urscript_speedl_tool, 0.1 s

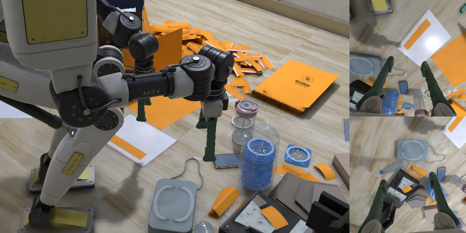R 115 818 953, -1 100 0, -9 0 100, 124. L -76 959 1278, 0 100 0, 14 0 99, 83. Camera 1177, 2 61 79, 100 -3 0

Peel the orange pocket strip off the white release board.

speedl(in_tool([-0.002, -0.003, 0.083, 0.00, 0.00, 0.00]), a=5) # right
rq_move(0) # right
speedl(in_tool([-0.006, 0.003, 0.084, 0.00, 0.00, 0.00]), a=5) # left
rq_move(84) # left
